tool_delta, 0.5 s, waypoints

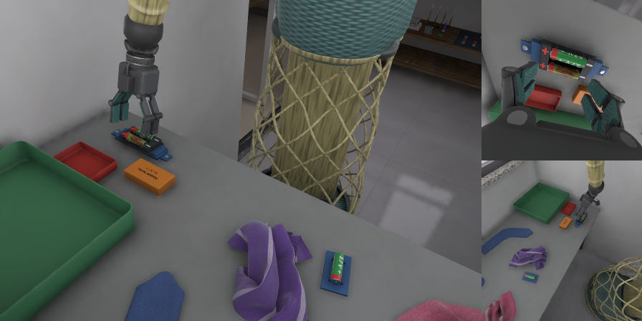R -229 551 796, -15 96 -22, 84 0 -54, 88. Camera 626, 4 63 77, 100 -6 0

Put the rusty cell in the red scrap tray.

R491500514500500500490
